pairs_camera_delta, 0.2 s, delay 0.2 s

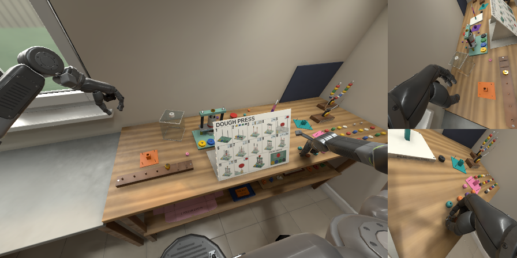R 636 141 758, -1 74 67, 68 -49 54, 7, tips 15 32 124, 15 64 126, 6 43 74, -10 40 66, -21 39 60. L -324 -79 528, 0 74 68, -64 52 -56, 27, tips 15 -26 125, 24 -68 125, 6 -68 125, -10 -40 66, -21 -39 59. Base. Head -15 42. Camera 632, 0 -74 -68

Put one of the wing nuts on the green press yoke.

R: position x=+0 y=+0 z=+0 rotation rx=+0.0 ry=+0.0 rz=+0.0 grip=-7 thumb thumb_x=+0 thumb_y=+7 thumb_z=-2 index index_x=+1 index_y=-9 index_z=-2 middle middle_x=-1 middle_y=+0 middle_z=+0 ring ring_x=-1 ring_y=+0 ring_z=-1 little little_x=+0 little_y=+0 little_z=-2 | L: position x=+0 y=+0 z=+0 grip=-1 thumb thumb_x=+0 thumb_y=+0 thumb_z=+0 index index_x=+0 index_y=+0 index_z=+0 middle middle_x=+0 middle_y=+0 middle_z=+0 ring ring_x=+0 ring_y=+0 ring_z=+0 little little_x=+0 little_y=+0 little_z=-1 | base forward=+0 left=+0 turn_left=+0.0
